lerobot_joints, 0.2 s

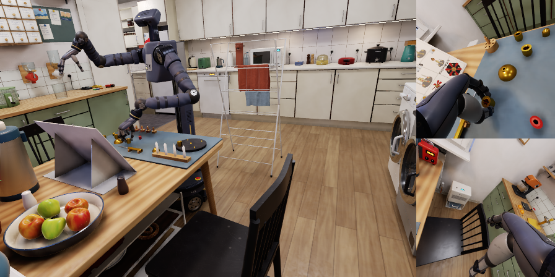R joints 85 19 -57 90 50 -103 55, 608 -60 1187, 0 0 -100, 100 0 0, 96, tips 15 -12 123, 21 106 124, 4 106 125, -13 107 122, -28 104 102. L joints -14 41 3 109 42 -55 -4, 436 360 796, 0 0 -100, -97 23 0, 19, tips 15 -30 125, 23 -64 125, 7 -64 125, -10 -40 60, -21 -41 54. Torso joints 739. Base. Camera 719 1753 1270, -48 -80 -35, -84 53 -7
{"right_j1.pos": 85.1, "right_j2.pos": 18.9, "right_j3.pos": -57.1, "right_j4.pos": 90.4, "right_j5.pos": 49.7, "right_j6.pos": -103.2, "right_j7.pos": 54.8, "right_grip.pos": 100, "right_thumb_x.pos": 14.9, "right_thumb_y.pos": -12.1, "right_thumb_z.pos": 123.1, "right_index_x.pos": 21.1, "right_index_y.pos": 105.6, "right_index_z.pos": 124.2, "right_middle_x.pos": 3.9, "right_middle_y.pos": 106.3, "right_middle_z.pos": 125.3, "right_ring_x.pos": -12.5, "right_ring_y.pos": 106.7, "right_ring_z.pos": 121.6, "right_little_x.pos": -28.2, "right_little_y.pos": 104.4, "right_little_z.pos": 102.2, "left_j1.pos": -14.1, "left_j2.pos": 40.8, "left_j3.pos": 2.8, "left_j4.pos": 109.2, "left_j5.pos": 42.2, "left_j6.pos": -55.2, "left_j7.pos": -3.6, "left_grip.pos": 20, "left_thumb_x.pos": 15.5, "left_thumb_y.pos": -30.3, "left_thumb_z.pos": 124.5, "left_index_x.pos": 23.3, "left_index_y.pos": -63.6, "left_index_z.pos": 125.1, "left_middle_x.pos": 6.6, "left_middle_y.pos": -64.5, "left_middle_z.pos": 125.1, "left_ring_x.pos": -9.9, "left_ring_y.pos": -40.0, "left_ring_z.pos": 60.0, "left_little_x.pos": -20.9, "left_little_y.pos": -40.5, "left_little_z.pos": 54.4, "t1.pos": 739.4, "forward.pos": 0.0, "left.pos": 0.0, "turn_left.pos": 0.0}

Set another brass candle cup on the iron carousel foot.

{"right_j1.pos": 85.1, "right_j2.pos": 18.9, "right_j3.pos": -57.0, "right_j4.pos": 90.5, "right_j5.pos": 49.7, "right_j6.pos": -103.2, "right_j7.pos": 54.9, "right_grip.pos": 100, "right_thumb_x.pos": 14.9, "right_thumb_y.pos": -12.0, "right_thumb_z.pos": 123.1, "right_index_x.pos": 21.1, "right_index_y.pos": 105.6, "right_index_z.pos": 124.3, "right_middle_x.pos": 3.9, "right_middle_y.pos": 106.3, "right_middle_z.pos": 125.3, "right_ring_x.pos": -12.6, "right_ring_y.pos": 106.7, "right_ring_z.pos": 121.6, "right_little_x.pos": -28.2, "right_little_y.pos": 104.3, "right_little_z.pos": 102.2, "left_j1.pos": -18.6, "left_j2.pos": 39.9, "left_j3.pos": 8.8, "left_j4.pos": 114.4, "left_j5.pos": 38.2, "left_j6.pos": -58.5, "left_j7.pos": 4.0, "left_grip.pos": 4, "left_thumb_x.pos": 16.1, "left_thumb_y.pos": -40.2, "left_thumb_z.pos": 122.0, "left_index_x.pos": 23.0, "left_index_y.pos": -59.9, "left_index_z.pos": 124.0, "left_middle_x.pos": 6.4, "left_middle_y.pos": -58.8, "left_middle_z.pos": 123.1, "left_ring_x.pos": -9.9, "left_ring_y.pos": -41.0, "left_ring_z.pos": 57.3, "left_little_x.pos": -21.0, "left_little_y.pos": -40.4, "left_little_z.pos": 52.6, "t1.pos": 739.4, "forward.pos": 0.0, "left.pos": 0.0, "turn_left.pos": 0.0}
